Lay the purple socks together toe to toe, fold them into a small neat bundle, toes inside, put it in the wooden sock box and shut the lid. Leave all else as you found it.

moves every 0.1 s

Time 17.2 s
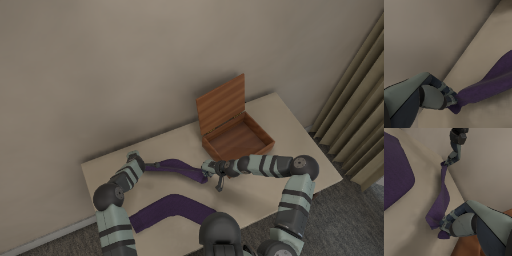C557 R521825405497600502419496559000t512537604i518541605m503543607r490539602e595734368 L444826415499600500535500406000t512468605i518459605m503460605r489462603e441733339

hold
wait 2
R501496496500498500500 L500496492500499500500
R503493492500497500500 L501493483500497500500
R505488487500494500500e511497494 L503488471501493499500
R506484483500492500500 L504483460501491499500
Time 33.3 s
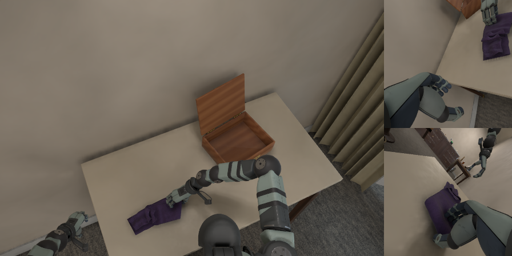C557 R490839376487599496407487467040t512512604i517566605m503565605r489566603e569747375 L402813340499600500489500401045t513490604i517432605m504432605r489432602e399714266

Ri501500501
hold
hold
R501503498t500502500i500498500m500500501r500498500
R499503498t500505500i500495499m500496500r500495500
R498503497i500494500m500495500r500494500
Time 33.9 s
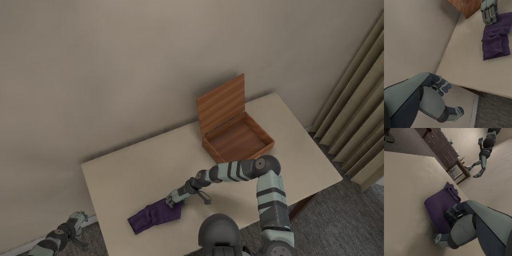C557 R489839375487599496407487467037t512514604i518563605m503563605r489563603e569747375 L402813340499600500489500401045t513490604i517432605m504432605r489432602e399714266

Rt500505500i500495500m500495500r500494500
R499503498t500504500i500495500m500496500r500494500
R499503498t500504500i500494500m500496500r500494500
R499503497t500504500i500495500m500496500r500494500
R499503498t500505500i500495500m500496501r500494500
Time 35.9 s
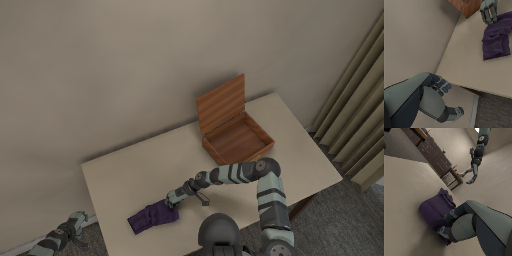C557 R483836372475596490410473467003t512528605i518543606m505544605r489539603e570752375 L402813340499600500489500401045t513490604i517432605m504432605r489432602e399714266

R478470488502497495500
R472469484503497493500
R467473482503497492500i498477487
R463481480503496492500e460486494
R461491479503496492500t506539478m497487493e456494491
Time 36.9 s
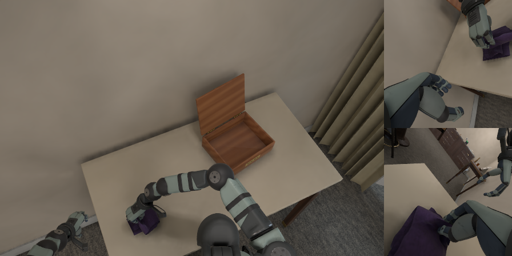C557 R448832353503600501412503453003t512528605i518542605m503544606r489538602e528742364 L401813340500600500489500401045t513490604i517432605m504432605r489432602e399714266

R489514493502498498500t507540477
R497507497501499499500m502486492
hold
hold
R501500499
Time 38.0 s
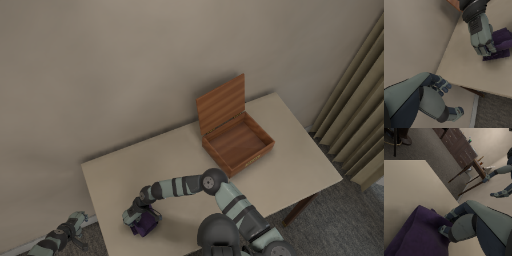C557 R446834352505600502412505453008t512529604i517549606m503552605r488553604e523745360 L402813340499600500489500401045t513490604i517432605m504432605r489432602e399714266

R500498498t501479500i500522498m501516499r501511498
R500498498t500489500i500510499r501506498
R499494498t500497500i500502499m500504500
R499489498i500499500
R500484499
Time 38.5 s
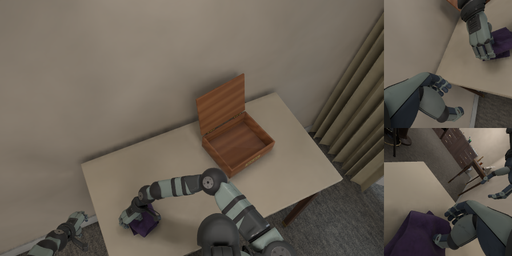C557 R445832351505600502412505453043t513512604i518567605m503567605r489567602e523744360 L401813340500600500489500401045t513490604i517432605m504432605r489432602e399714266

R502481500
R502478501499502503500
R501477502497504506500
R499486503495506512500
R497498503493510518500
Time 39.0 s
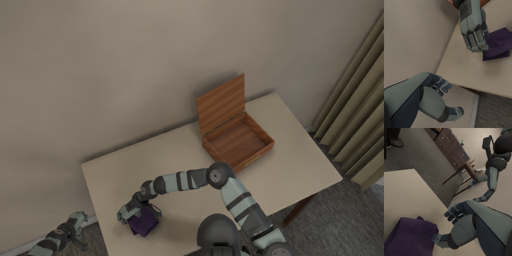C557 R444822352495600498410495457042t512512604i518567605m503567605r489567602e529739364 L401813340500600500489500401045t513490604i517432605m504432605r489432602e399714266

R497505503493510517500
R498505502495508513500e518527510
R498503500497504508500
hold
R501499499500500501500
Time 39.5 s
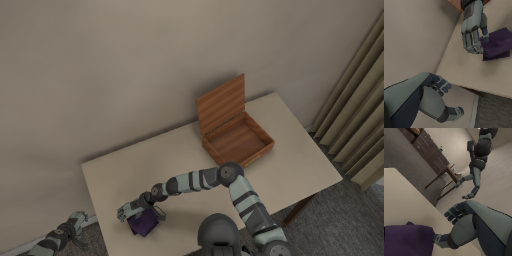C557 R441824353474596491409473470042t512512604i518567605m503567605r489567602e538749369 L402813340500600500489500401045t513490604i517432605m504432605r489432602e400714266

hold
hold
B501495503
B503483509
B506468518
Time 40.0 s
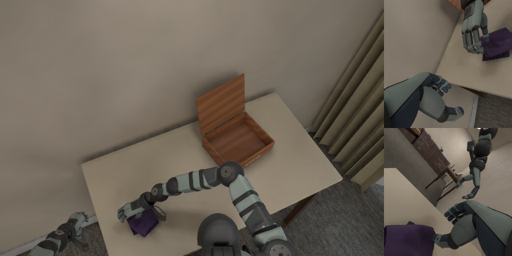C557 R442824353475596491409473469042t512512604i518567605m503567605r489567602e540749371 L402813340500600501490501400045t513490604i517432605m504432605r489432602e402714266

B509456525
B511448529
B511444530
B511445530
R498500498 B510451528
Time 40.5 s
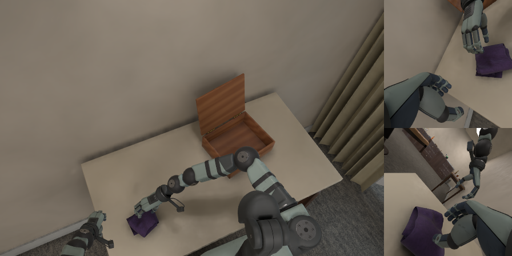C557 R460824359475596488413472459042t512512604i518567605m503567605r489567602e553749386 L422813342499600500501500400045t513490604i517432605m504432605r489432602e428714267

B508461523
B506473515
B503488507
hold
hold
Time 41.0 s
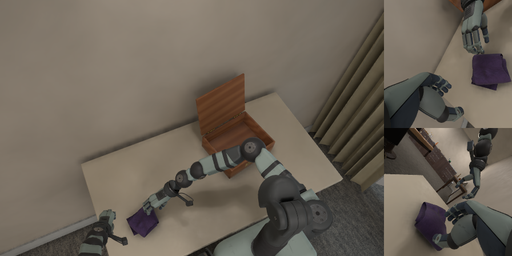C557 R467824362476596487415472455042t512512604i518567605m503567605r489567602e558749394 L430812343499600500506500400045t513490604i517432605m504432605r489432602e439714269

hold
hold
hold
hold
hold
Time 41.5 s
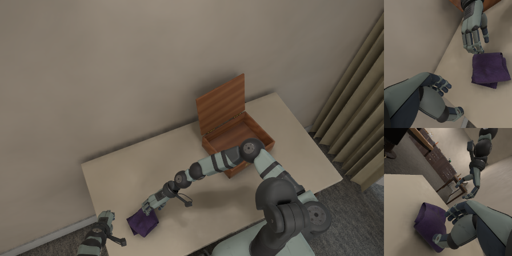C557 R466824362476596487415473455042t512512604i518567605m503567605r489567602e558749394 L429813342499600500506500400045t513490604i517432605m504432605r489432602e439714269

hold
hold
hold
R501505499
R499512498500500501500
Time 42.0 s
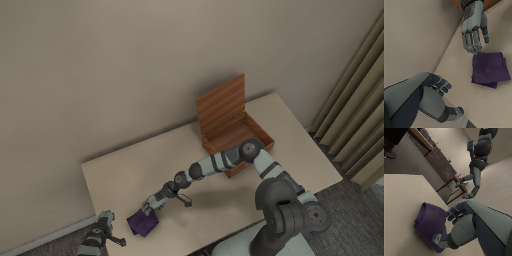C557 R466825362476596487415473455042t512512604i518567605m503567605r489567602e558750393 L429813342499600500506500400045t513490604i517432605m504432605r489432602e439714268

R497521497500500502500
R496527496500500502500
R496525496
R497519497500500501500
R499511498
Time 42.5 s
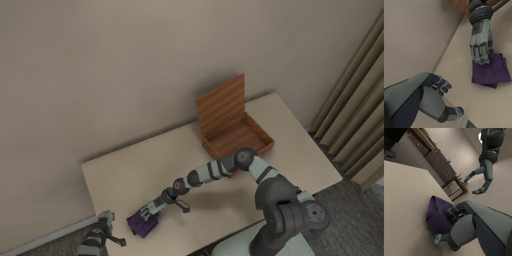C557 R463837360474595486416470455042t512512604i518567605m503567605r489567602e555760390 L428813342499600500506500400045t513490604i517432605m504432605r489432602e439714269

R500506498500500501500
hold
R501504499i500499500
hold
hold
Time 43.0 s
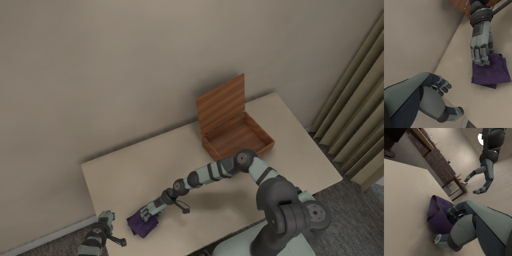C557 R463837360473595486416469455042t513512604i517567605m503567605r489567602e554761390 L429813342499600500506500400045t513490604i517432605m504432605r489432602e439714269

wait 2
R500504499t500504500i500496500m500496500r500496500
R499504498t500505500i500495500m500495500r500495500
R498504498499500500500i500495500m500495500r500495500
R498504498t500504500i500496500m500495500r500495500
R499503498t500504500i500496500m500495500r500495500
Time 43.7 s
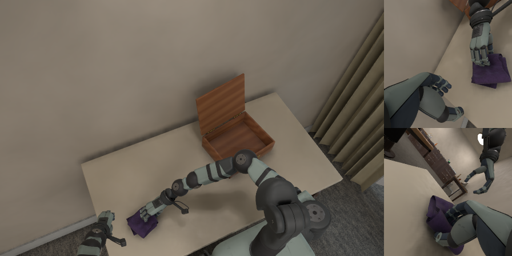C557 R462838359473595485416469455032t513516604i517561605m503561605r489561602e553761389 L429813342499600500506500400045t513490604i517432605m504432605r489432602e439714269

R499503498i500496500m500496500r500496500
R499503498t500504500i500496500m500496500r500496500
R499503498t500504500i500496500m500496500r500496500
R499503498t500504500i500496500r500496500
R499503498t500505500i500496500m500496501r500496500
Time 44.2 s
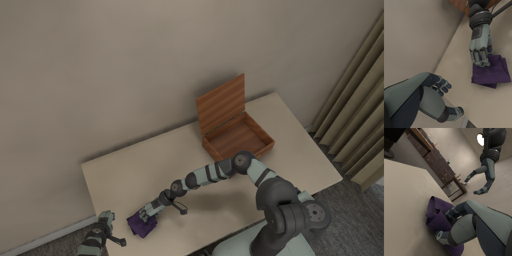C557 R461838358472595485416469455024t513518605i517556605m503555604r489555602e553762388 L429813342499600500506500400045t513490604i517432605m504432605r489432602e439714269

R499503498500500500500t500506500i500496500r500496500
R499504498499500502500t500504500i500496500m500496501r500495500
R499504498498500504500t500501499i500495500m500496500r500495500
R500504498498500506500i500495500m500496500r500495500
R500505498498500505500i500495500m500496500r500495500
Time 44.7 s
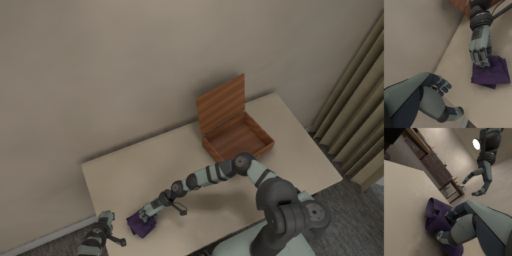C557 R459837358468593482418463456019t512519605i517551605m503550605r489549602e554765388 L429813342499600500506500400045t513490604i517432605m504432605r489432602e439714269

R499505498499500502500i500495500m500496501r500495500
Rt501501501i500494500m500496501r500495500
R500505498500500500500t500502500i500494499m500495500r500494500
Ri500493499m500495500r501494500
Ri500493499m500495500
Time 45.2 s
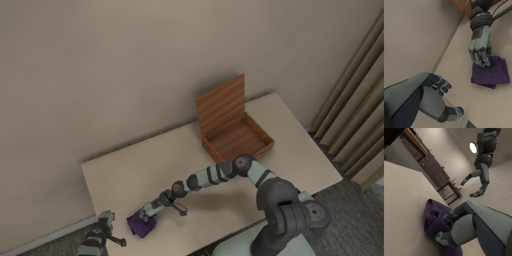C557 R458837357463591481420459457016t512516605i518545606m503545606r489542603e554766388 L429813342499600500506500400045t513490604i517432605m504432605r489432602e439714269

R502503499t501505499i500498499m500499499
R502498499t502521496i499491496m501496497
R501489499t503535489i498483492m501492495
R499480498t505542482i497477488m501488494
R497473498i497476487
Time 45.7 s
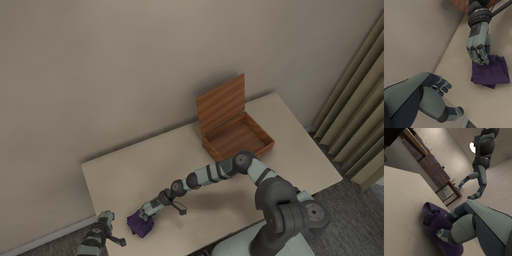C557 R458833357464591481420459457009t513523604i518544606m504543605r489541604e554762389 L428813342500600500506500400045t513490604i517432605m504432605r489432602e439714269

R497472498t505537481i497474486m501487493
R499482499t505538481m502486493
R500493499i496473486m502485493
Ri496473485
Rt505540480i496473485m503484492
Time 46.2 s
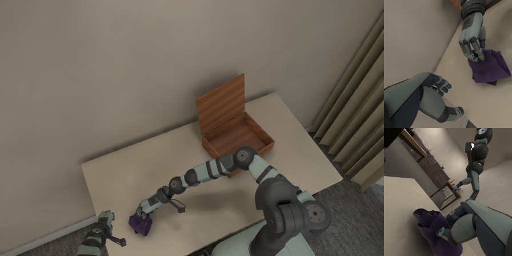C557 R457825356464591481419459457007t512523604i518542606m502542607r489542604e554757390 L428813342499600500506500400045t513490604i517432605m504432605r489432602e439714268

hold
Rt506541479r500496498
R502499499
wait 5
R506493502
R511484506e513492507
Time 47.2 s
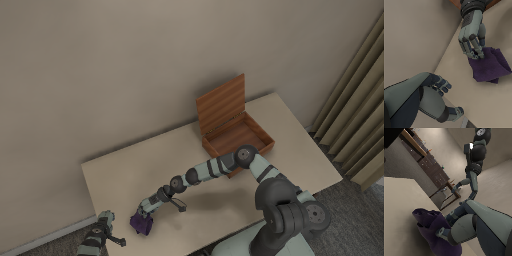C557 R458823357464591481419460457007t512522604i518542606m502542607r488541604e555756391 L428813342500600500506500400045t513490604i517432605m504432605r489432602e439714268

R518471512500501500500
R524461516500502500500
R529458520500503500500
R533459523500503499500t506542479
R537465527500503499500
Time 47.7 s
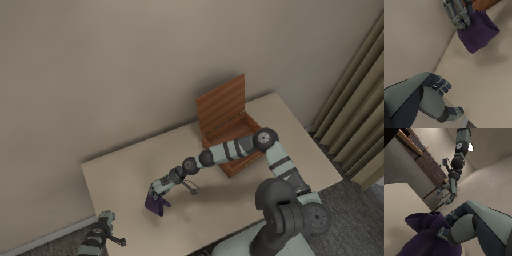C557 R470802371464592483417460460007t512522605i518542606m502542607r488541604e569740399 L429813342499600500506500400045t513490604i517432605m504432605r489432602e439714268

R540472531500503499500
R543476533500504498500e540483501
R544477534500504498500e540486499
R545479533500504499500
R545480534500505498500
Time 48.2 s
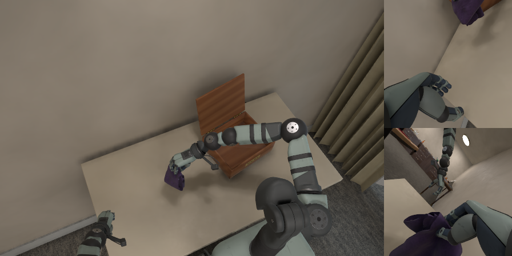C557 R490790394465593487413463466007t512522605i518542606m502542607r488541604e592730403 L429813342499600500506500400045t513490604i517432605m504432605r489432602e439714268

R545483534500505498500
R545487535500504498500
R546494536500504498500
R547498536501505498500
R548500536500505498500e522504494
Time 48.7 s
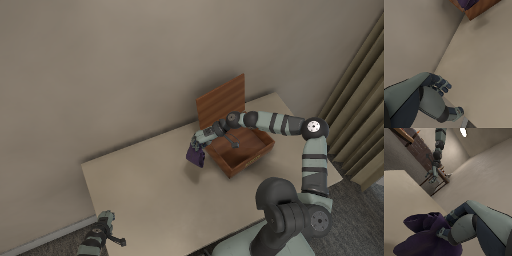C557 R511786418468594491409467474007t511522605i518542605m502542607r488541604e608726402 L429813342499600500506500400045t513490604i517432605m504432605r489432602e439714268

R548500536500504499500e518507496
R547501536500504499500e513507497
R547501536500505498500
R544501534500504498500
R540500530501504498500
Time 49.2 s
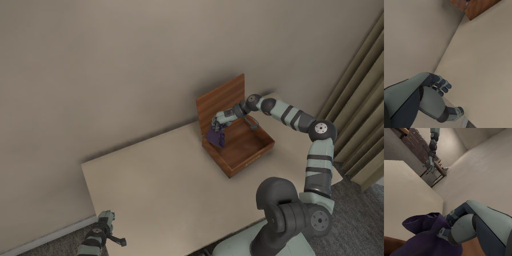C557 R532786442470595493407469481007t511522605i518542605m502542607r488541604e616729401 L429813342499600500506500400045t513490604i517432605m504432605r489432602e439714268

R530500522
R520500514500502499500r503492496
R509500506
Rm503485491
R500499499
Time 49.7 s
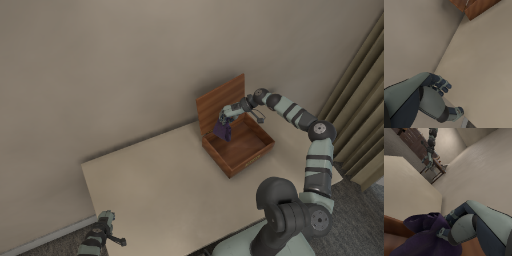C557 R538787449471595494406470483007t511522605i518542605m502541607r490540603e616730401 L429813342499600500506500400045t513490604i517432605m504432605r489432602e439714268

hold
hold
hold
hold
hold
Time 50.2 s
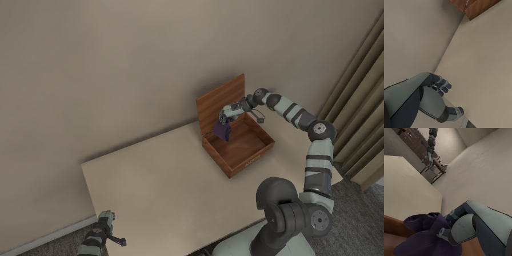C557 R538787449471595494406470483007t511522605i518542605m503541607r490540603e616730401 L429813342499600500506500400045t513490604i517432605m504432605r489432602e439714268

hold
hold
R501499499
hold
R501501499
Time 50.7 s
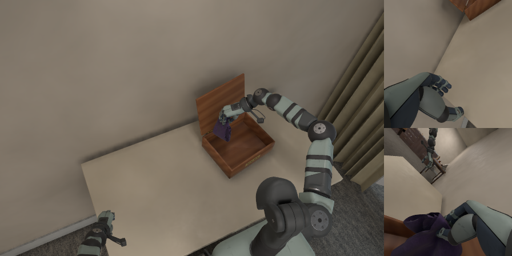C557 R538787449471595494406470483007t511522605i518542605m503541607r490540603e616730401 L429813342499600500506500400045t513490604i517432605m504432605r489432602e439714268

R502507499
R503516498500500499500
R504527498501500498500
R505536498501500498500
R508540498500500497500
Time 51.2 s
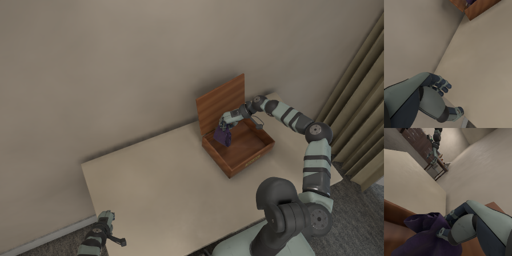C557 R540801449473596495405473483007t511522605i518542605m503541607r490540603e615735403 L429813342499600500506500400045t513490604i517432605m504432605r489432602e439714268

R510539498500500497500
R513536498501500497500
R516532498501501497500
R519529498500501497500
R521526499500500497500
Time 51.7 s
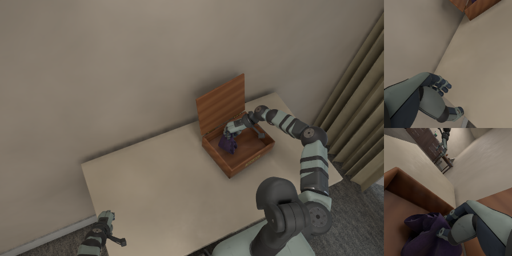C557 R548819450479598497404479483007t511522605i518542605m503541607r490540603e614743404 L429813342499600500506500400045t513490604i517432605m504432605r489432602e439714268

R522523499500500497500
R522520499500500497500
R522517499
R521515498500500498500
R520514498500500498500
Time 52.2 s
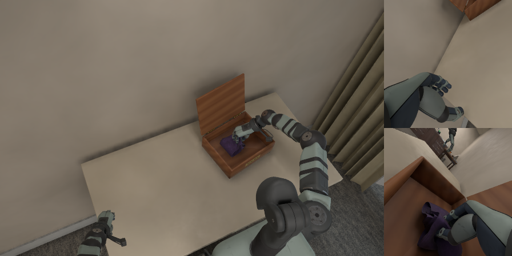C557 R560830453483599497403483482007t511522605i518542605m503541607r490539603e615750404 L429813342499600500506500400045t513490604i517432605m504432605r489432602e439714268

R517511499500500498500
R512508499
R507504499
R504503499t506544478
R503502499
